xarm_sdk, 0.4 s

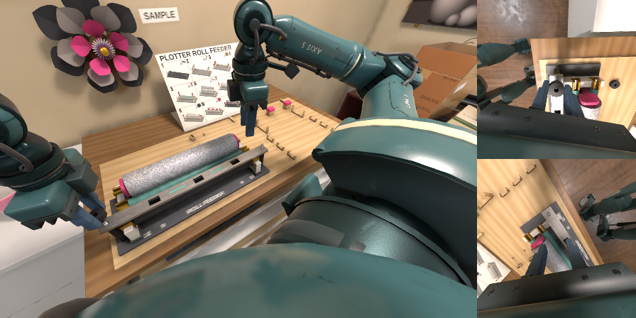R 330 -332 1046, 0 0 -100, -85 52 -1, 38. L 390 27 989, 0 0 -100, 90 -44 0, 28. Base. Head -45 45. Camera 87 -57 1295, 50 -50 -71, -71 -71 0
right.set_servo_cartesian([329.8, -331.7, 1046.1, -179.7, 0.0, -121.4])
right.set_gripper_position(291)
left.set_servo_cartesian([389.6, 26.5, 988.9, -179.9, 0.0, 64.1])
left.set_gripper_position(218)
base.move(0.0, 0.0, 0.0)
head.move(-45.0, 45.1)

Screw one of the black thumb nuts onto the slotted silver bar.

left.set_servo_cartesian([390.2, 26.5, 973.3, -180.0, -0.1, 64.1])
left.set_gripper_position(10)
base.move(-0.1, -0.3, 0.0)
head.move(-44.9, 45.1)
